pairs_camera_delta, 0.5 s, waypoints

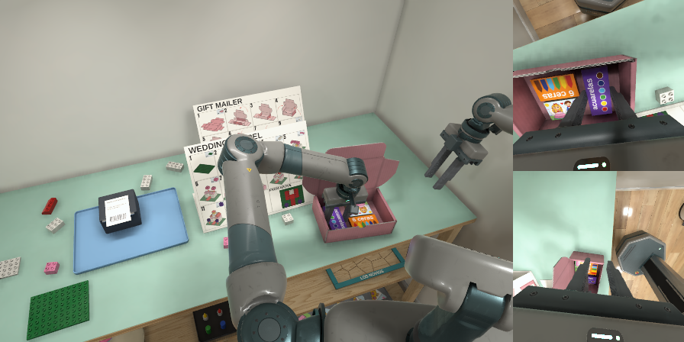R 539 26 1074, -25 72 65, 16 69 -71, 41. L 272 164 1212, -2 61 79, -99 12 -11, 54. Base. Camera 987, -1 -72 -70

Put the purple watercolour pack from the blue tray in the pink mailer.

R: position x=+0 y=+0 z=+0 rotation rx=+0.0 ry=+0.1 rz=-0.1 grip=+9 | L: position x=+0 y=+1 z=+1 rotation rx=+0.0 ry=-0.1 rz=+0.0 grip=+15
